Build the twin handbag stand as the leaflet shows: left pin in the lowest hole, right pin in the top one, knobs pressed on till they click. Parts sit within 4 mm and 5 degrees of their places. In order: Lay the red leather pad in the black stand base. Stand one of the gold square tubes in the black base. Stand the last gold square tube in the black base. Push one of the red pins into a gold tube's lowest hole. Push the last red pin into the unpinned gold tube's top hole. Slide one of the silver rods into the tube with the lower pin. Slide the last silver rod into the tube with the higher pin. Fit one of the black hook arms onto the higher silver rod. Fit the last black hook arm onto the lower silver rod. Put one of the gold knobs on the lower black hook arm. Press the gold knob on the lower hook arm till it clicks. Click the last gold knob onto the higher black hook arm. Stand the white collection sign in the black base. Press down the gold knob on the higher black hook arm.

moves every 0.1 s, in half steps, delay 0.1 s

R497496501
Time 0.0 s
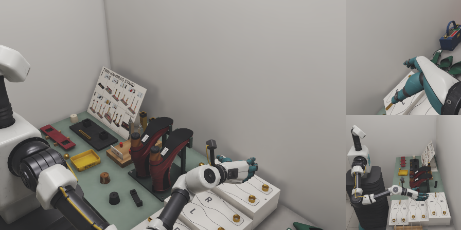C531 R555681479515538591599501483096t515488623i521606624m504606625r487607622l472604602e472679379

hold
Ri501500500r500489501l500498501
Ri502500500m501500500r500458494l502476507
Ri502500500m502500500r502437467l506446496
Rm502500500r503450448l507440468
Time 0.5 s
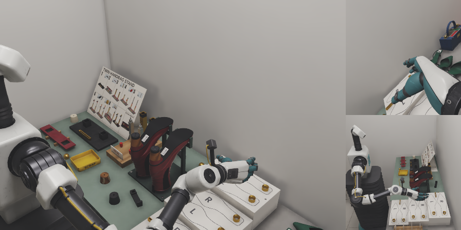C531 R555680479515538591599501483096t515488623i523605624m505606625r487576620l473588608e472678379

Rl505463455
Rr501497480l501490465
Rl500500486
Rt500501500i500499500m500499500r500501495l500501494
R491502505496500500500t500512501i500487501m500488500
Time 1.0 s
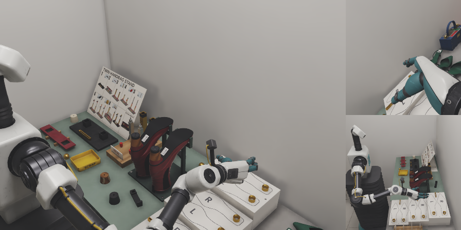C531 R555681479515538591599501483096t515488623i523606624m506606625r490539570l478539563e472678379

R481512509489500500500i500492501
R471522514484500502500t500507501i501494500m500490500
R465532516478500502500t500504500i501497500
R463536515477500504500t500510501i500494501m500496500r500500499l500500499
R466534514477498504500t500501500i500499500m500499500r499500500l501500500
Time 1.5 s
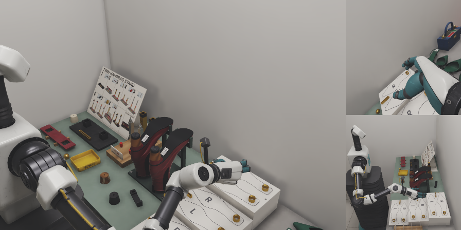C531 R550686481515549586599500483078t515500624i524594625m506593625r490540566l478539560e471683381

R473528513481498505500t500509500i499495500m500494499r500500499l500500499
R481522509486498503500t500497500i500501500m500501500r500500501l500500501
R486514507490500503500i500501500
hold
Rt500498499l501500500
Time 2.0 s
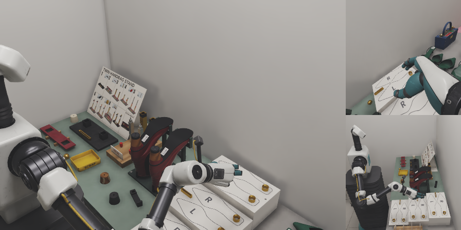C531 R545693483512560579599501484074t515503625i524592626m506592625r490540567l478539560e468693387

Rr500500499
hold
hold
hold
R497494501
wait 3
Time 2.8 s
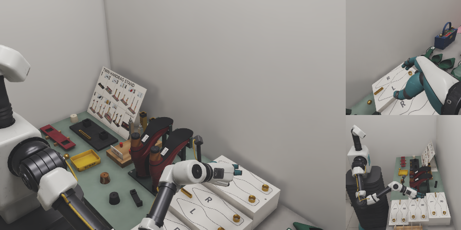C531 R545693483512560579599501484076t515502624i524592626m506592625r490540566l479539560e469694387

B500500501
B500502506
B499506514
B498511524
B498515534
B497518543
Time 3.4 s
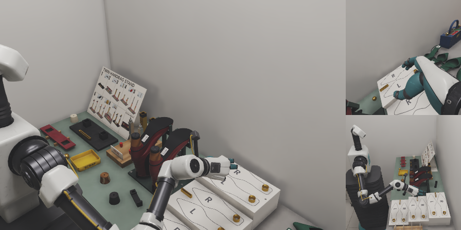C531 R541693493508560580599501489076t515502624i524592626m506593625r490540566l479539560e469694393

B496522551
B496525558
B495527564
R497496501 B494529571
B494531575
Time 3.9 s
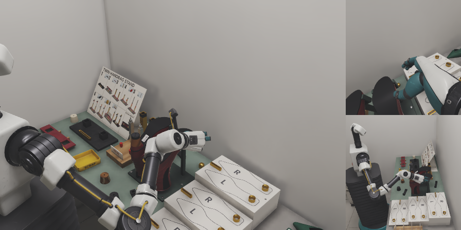C531 R517693535491560580599501511076t515502624i524592626m506593625r490540566l479539560e469694419

B494533578
B493533579
B493534581
B493534582
B494533579
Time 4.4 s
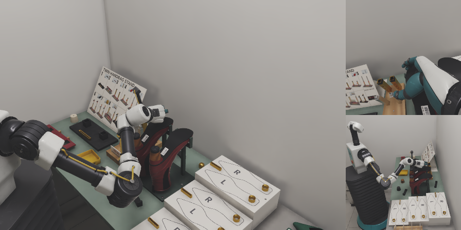C531 R476693577470560574593501537076t515502624i524592626m506593625r490540566l479539560e460694456

B494532576
B494531574
B494528568
B495525561
B496523553
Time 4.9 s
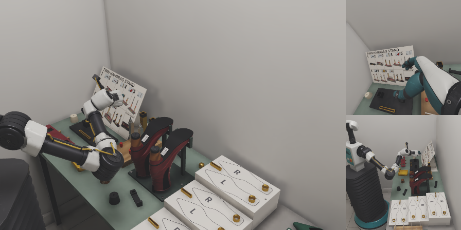C531 R418693611449560562578501563076t515502624i524592626m506593625r490540566l479539560e441694488

B497520546
B498516538
B498512529
B499508519
B499503509
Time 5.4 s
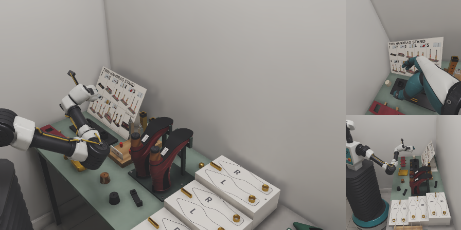C531 R388693620441560554568501573076t515502624i524592626m506593625r490540566l479539560e426694504

hold
hold
hold
hold
hold
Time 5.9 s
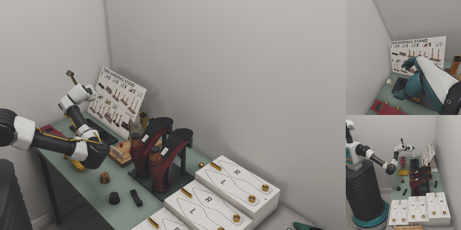C531 R386693621440560553567501574076t515502624i524592626m506593625r490540566l479539560e425693505

R496504498e505502498
R498522499e509510499
R500536500e513518499
R500536500e518516499
R498518499e520502499
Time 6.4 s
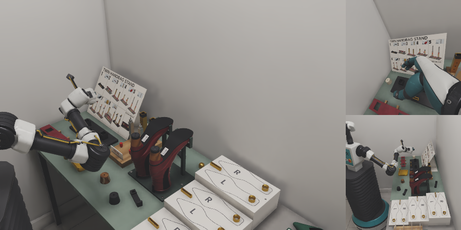C531 R386698620440560553567501574076t515502624i524592626m506593625r490540566l479539560e425696505

R496502498
hold
hold
hold
hold
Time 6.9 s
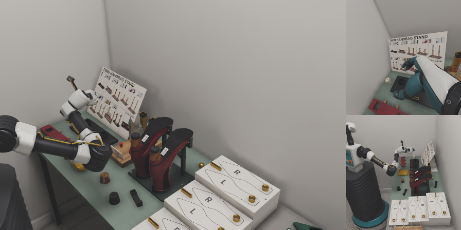C531 R386700621440560553567501574076t515502624i524592626m506593625r490540566l479539560e427697505

R485514500494500493500
R471532503490502487500
R454548507484502481500
R448554511481502477500
R439560516476500473500
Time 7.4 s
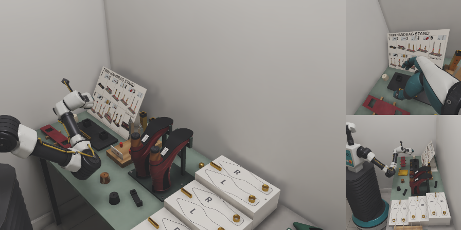C531 R380707621447569549568500574076t515502624i524592626m506593625r490540566l479539560e413712510

R431564519473500472500
R424566521471502471500
R424564521471502471500
R425562519472502469500
R426560517472502469500
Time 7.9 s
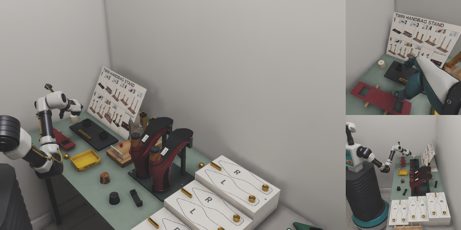C531 R366723625464587533568501573076t515502624i524592626m506593625r490540566l479539560e371725523

R424558516472502469500
R424558516470502468500
R429558514471500471500
R436558513475500472500
R453556509481500479500
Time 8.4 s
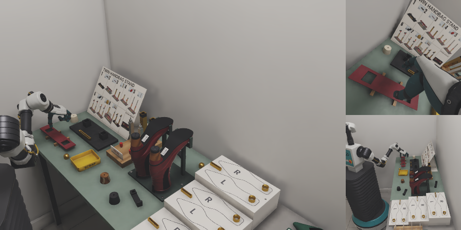C531 R347740629491599508569501572076t515502624i524592626m506593625r490540566l479539560e343719531

R470552505488500487500
R485542500494500493500
R494530500
R498518499
R498512499500500500500
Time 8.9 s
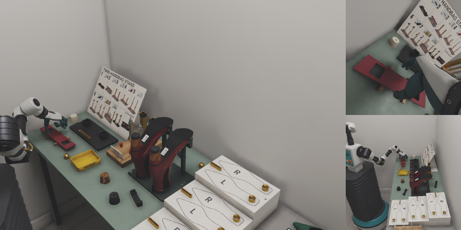C531 R342751630500600500569500572076t515501624i524592626m506593625r490540566l479539560e337715533

R499506497
hold
R499496497
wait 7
R500496496
hold
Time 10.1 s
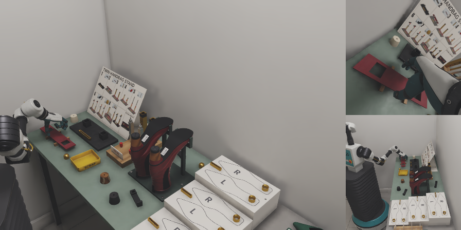C531 R342753630500600500569500572076t515501624i524592626m506593625r490540566l479539560e337715533

hold
hold
R499510497
R499522497
R499532497
R499532497503500499500t500507500i500496500m500495500
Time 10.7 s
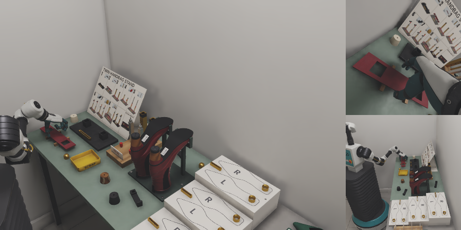C531 R342755630500600499569501572076t515501624i524592626m506593625r490540566l479539560e337716533

R499528497
R499518497t500506500i500496500m500495500
R501506498t500506500i500496500m500495500
Rt500505500i500496500m500495500
Rt500505500i500496500m500495500
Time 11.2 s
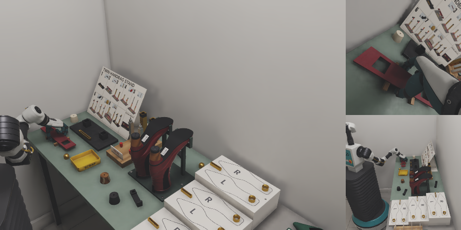C531 R342762630500600500569500572063t515509624i523587626m506586625r490540566l479539560e338717532

Rt500504500i500496500m500495500
Rt500504500i500496500m500495500
Rt500504500i500495500m500495500
Rt500504500i500495500m500495500
Rt500499500i500501500m500495500
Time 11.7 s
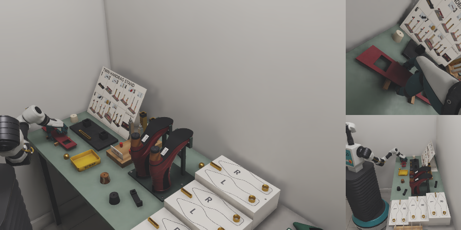C531 R343762630500600500569500572051t515515624i523582626m506579625r490540566l479539560e338717531

Rt500502500i500499500m500499500
Rt501509499i500496499m500498499r500500498l500500498
Rt501516498i500492499m500495498r500500497
R498486499t501516498m500494498r500500497l500500497
R498466499t501515498i499491499m500493499r500500497
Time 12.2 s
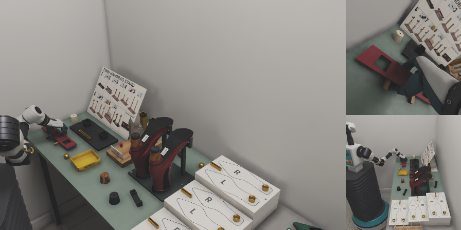C531 R343762630500600500569500572045t515518624i524579625m506575625r490540564l479539558e338717531

R498442499i499489499m500494499r500500497l501501498
R501426498t501513498m500494499r500500497l501501498
R513426501500502500500m500495499r500500497l501501498
R530440506t501515497i499491499l500500498
R556458512499502497500r500501497l500500498
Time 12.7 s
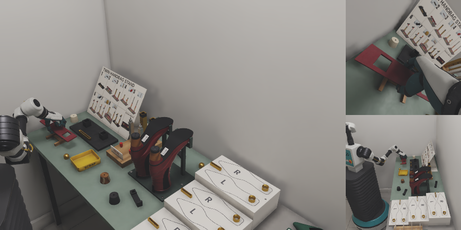C531 R343751630500600501569499572040t515520624i524577625m506571624r490540560l479540555e337715533

R580470520499502497500
R599476523500502500500t502515497l500501498
R609482525500504500500
R613484525r499501499
R616490524
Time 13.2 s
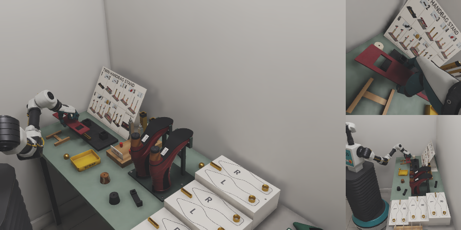C531 R360743635501600500570500571040t515520624i524577625m506571624r490541557l479541552e349713539

R612496522500502500500
R600502519502504501500r500502499
R576510514
R549524507
R524528504
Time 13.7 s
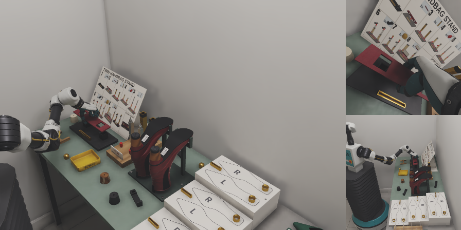C531 R389743641500600500572500569040t515520624i524577625m506571624r490543556l478541551e365708544

R509524499
R501516498
R499510497
hold
R499500497
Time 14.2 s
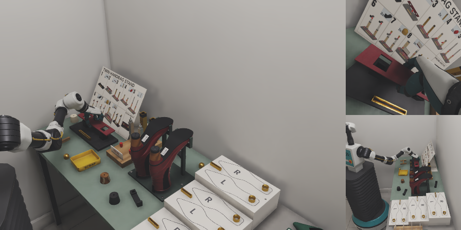C531 R392750642500600501572499569040t515520624i524577625m506571624r490543556l478541551e366708544

hold
R497496497
hold
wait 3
R497498497497502501500
R497500497493502501500
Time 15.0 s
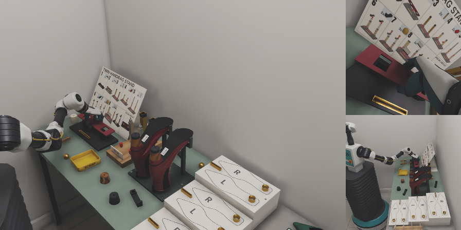C531 R392750642500600501572499569040t515520624i524577625m506571624r490543556l478541551e366708544

R495500496493502501500
R495500496494502500500
R495502496494504500500
R495502496493504501500
R495502496493502501500
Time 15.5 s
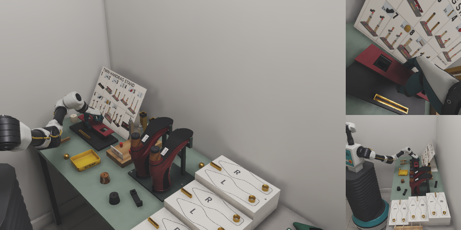C531 R391752642500600495574504567040t515520624i524577625m506571624r490543556l478541551e364705547

R496502494493502501500
R496500494493502501500
R496500494494502500500
R497500497496502500500
hold
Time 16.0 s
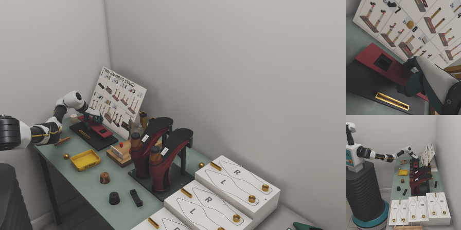C531 R390753641498599489575509565040t515520624i524577625m506571624r490543556l478541551e363702549

hold
R500496496
hold
hold
Rt503515497m500496499
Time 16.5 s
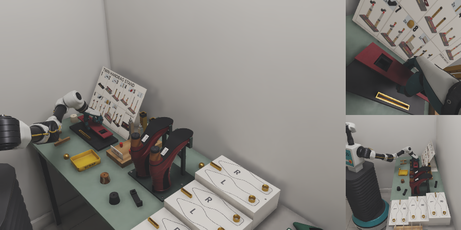C531 R390753641498599488575509565039t515520624i524577625m506571624r490543556l478541551e363701550

hold
hold
R499496497499500497500
R499496497497500497500
R497496497495500496500
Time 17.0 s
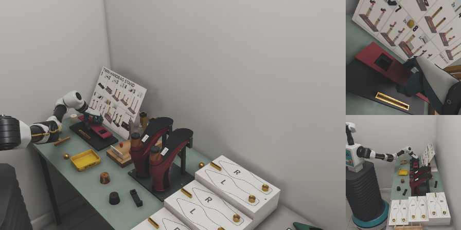C531 R390753641499599488576509565039t516520624i524577625m506571624r490543556l478541551e363701550

R497496497495500496500
R497500497498500495500
R497502497498498495500
R498512495
R498520495498500499500
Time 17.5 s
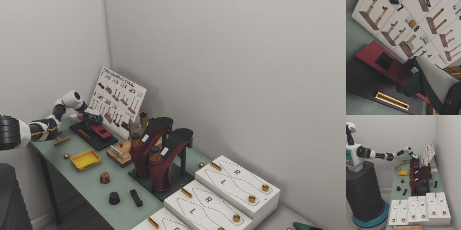C531 R390754641503599485575508565039t516520624i524577625m506571624r490543556l478541551e361699551

R498528495t500513497
R499526497t499511498i499491499m500496499
R498528495
R497536492i500495501m500497500
Ri500496501
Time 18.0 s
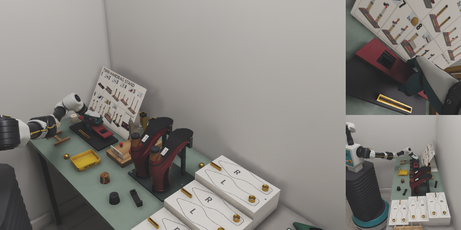C531 R391757641503599486576506565026t515526623i522570623m506565623r490543556l478541551e361696553

R494534489
hold
hold
R494520489
R492508488
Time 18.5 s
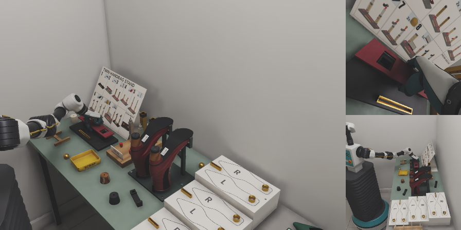C531 R391757642504599488576505565026t514526623i522569623m506564623r490543556l478541551e361695553

R494496489
R496484490
R497474492
R498468495i500492499
R498472495
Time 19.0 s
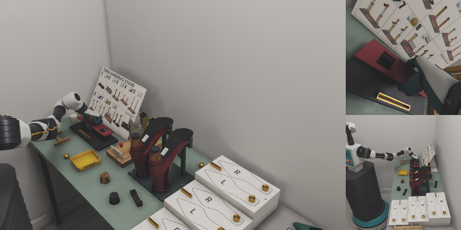C531 R390755641503599485576508565028t514526623i523573625m506564623r490543556l478541551e361699551

hold
hold
hold
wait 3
R499500497
R499506497501502498500
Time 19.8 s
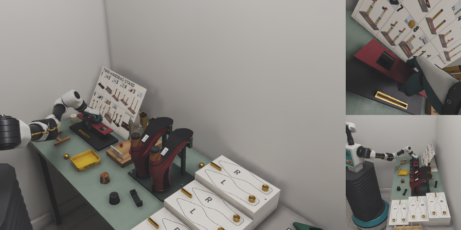C531 R390753641502599484576508565027t514526623i524572625m506564623r490543556l478541551e361699551

R497508497500504496500
R497508497500504496500
R497506497500502496500
R500508496500502496500
R500510496500504496500
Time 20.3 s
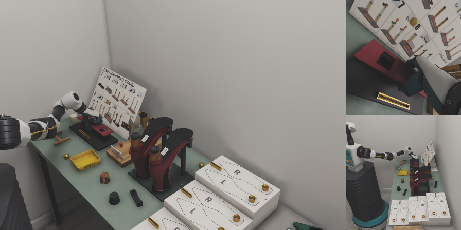C531 R390755641504599484577507563027t514526623i524572625m506564623r490543556l478541551e360697552

R498512495500504496500
R497516497
R498526495
R498536495
R496544490t502511498i500497501e491444527
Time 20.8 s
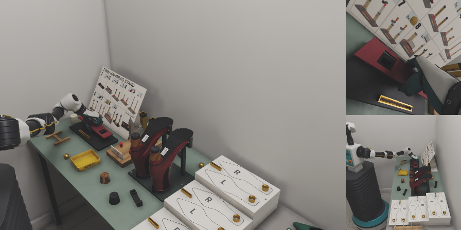C531 R391757641508599485579503561026t514526623i523569623m506564623r490543556l478541551e359693555

R493546486e493462517
R492546484e497494503
Re498514495
R492546482
hold
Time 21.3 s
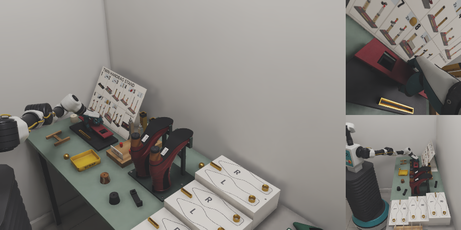C531 R391758642508599487579502561025t513525623i521566622m506564623r490543556l478541551e358684559

hold
R491544479490498504500e499536487
R488542476487498505500e500550478
R487540473485498505500e499546480
R486540471e497532486
Re497516492
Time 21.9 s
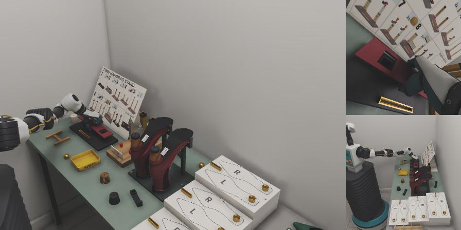C531 R391757642508599486579503562025t514526623i522568622m506564623r490543556l478541551e358689557

Re497508497
hold
hold
hold
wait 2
R491542475487500505500t501505499i500498501
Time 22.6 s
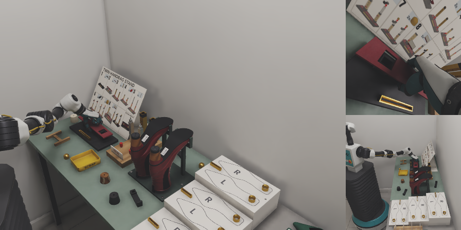C531 R390757641508599485579503562025t515527623i522570623m506564623r490543556l478541551e358691555

Rt500499500i500499500
Rt500498500i500502500m500502500
Rt500496500i500504501m500505500
Rt500488501i501512503m500515501r500499502l500499502
Rt500473501i502527504m500524501r500496504l500499504
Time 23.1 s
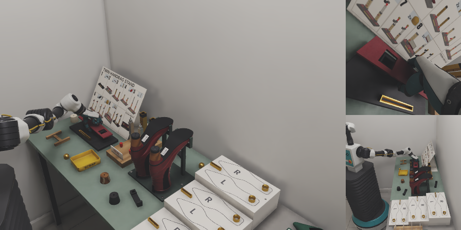C531 R390758641508598484579504562028t515526623i521571621m506565623r490543556l478541551e358689556

Rt501470501i503529504m500521502r500499506l500499503
Rt501482500i504532502m500518501r500499504l501499505
Rt500498500i505532499m500506500
Ri506537497m500501500r500500502l501499504
Rt500496499i507539495m500498500r500500502l500500502
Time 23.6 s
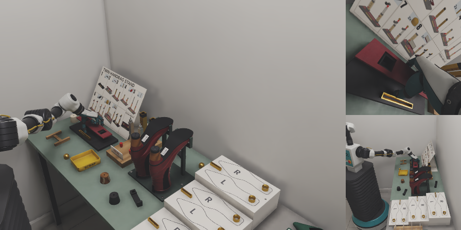C531 R389757641509598484578503562068t515503625i521576625m506594625r490540562l479539557e357689556

R505548478489500506500i508538493r500500502
R505546478t500496500i505512496r500500503
Rt500499500i498486503
Ri497484503
Ri498490501
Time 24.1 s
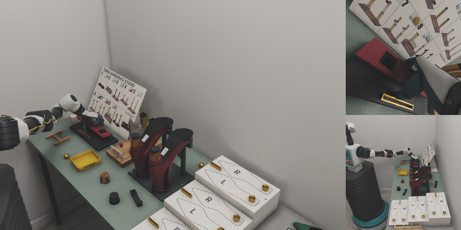C531 R389758641510598484578503562083t515501624i526606624m506591623r490540565l478539559e358691556

Rt500506500i498496502m500496502r500501500
Rt500508501i499496503m500496502r500501498l500500498
R500534478494500508500r500500497
R503530477498500510500t501508501i499493502m500494502r500500497l501500497
R505524476500500511500r500500497
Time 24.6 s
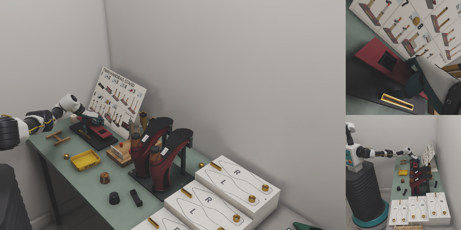C531 R390758641509598484578503563080t514503625i524604625m507590623r490541563l478539558e358692555

R505518478502498512500t501507500l500501498
R504512480503498510500
R504508480505498509500t500504500i499494501m499496501
R505502483505498509500t500503500i499493501m499496501r499501500l500500499
R503496486505498509500t500491500i500490500m499509501r500500504l500500502
